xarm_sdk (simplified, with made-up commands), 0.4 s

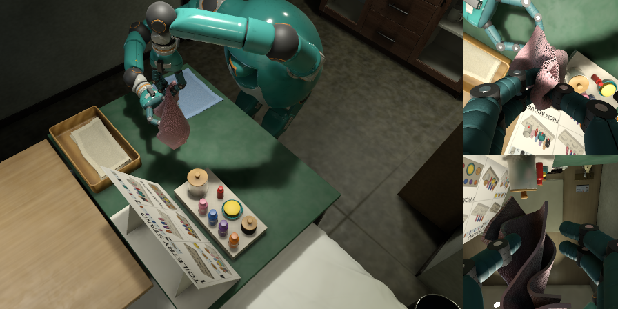R 528 42 154, 6 99 -11, -100 6 0, 39, tips 0 -29 145, 12 27 146, -12 27 147. L 539 79 332, 1 0 -100, -48 88 -1, 0, tips 0 9 146, 12 -5 146, -12 -5 148. Base. Camera 942 719 1057, -43 -40 -81, -73 68 5
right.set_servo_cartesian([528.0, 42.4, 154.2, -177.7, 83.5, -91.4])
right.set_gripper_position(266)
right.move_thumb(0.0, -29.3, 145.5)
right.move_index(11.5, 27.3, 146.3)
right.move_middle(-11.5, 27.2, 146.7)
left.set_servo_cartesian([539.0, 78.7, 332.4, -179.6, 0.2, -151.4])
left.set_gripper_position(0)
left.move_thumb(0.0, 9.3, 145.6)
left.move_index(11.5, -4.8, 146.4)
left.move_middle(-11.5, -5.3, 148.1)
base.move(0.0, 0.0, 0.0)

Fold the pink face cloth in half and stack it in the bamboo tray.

right.set_servo_cartesian([527.4, 78.7, 149.4, -177.1, 88.1, -94.9])
right.set_gripper_position(240)
right.move_thumb(0.0, -26.7, 146.0)
right.move_index(11.5, 25.8, 147.0)
right.move_middle(-11.5, 26.4, 146.4)
left.set_servo_cartesian([539.0, 78.7, 332.3, -179.6, 0.2, -151.3])
left.move_thumb(0.0, -13.9, 132.9)
left.move_index(11.5, 11.7, 137.9)
left.move_middle(-11.5, 15.6, 137.3)
